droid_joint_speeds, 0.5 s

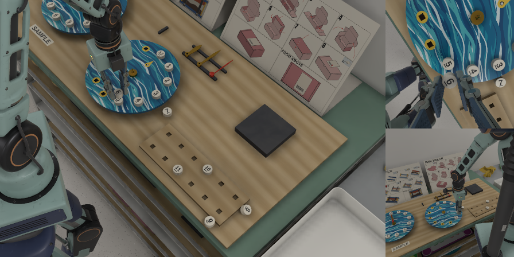R joints -36 17 5 132 -3 32 -55, 295 225 118, 0 -1 -100, 99 14 0, 24. Torso joints 428. Base. Camera 187 -651 1192, 20 53 -83, 94 -35 0

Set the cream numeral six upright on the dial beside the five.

[-0.32, 0.24, 0.02, -0.08, -0.10, -0.16, 0.42, 1.00, 0.000, 0.000, 0.000, 0.000]
